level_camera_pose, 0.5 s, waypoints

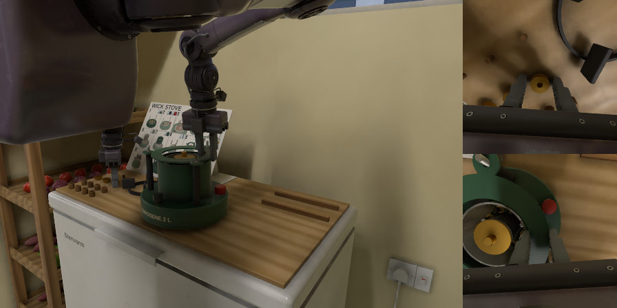R -60 218 816, 6 99 13, 92 0 -40, 27. L -400 380 1041, 0 100 0, 35 0 -94, 39. Base. Camera 407, 0 25 97, 100 -2 0
R485555454506599513592500460027 L400595510500600500535500406039 B500500500

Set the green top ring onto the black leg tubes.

R485555454506599515591500460039 L400595510500600500535500406014
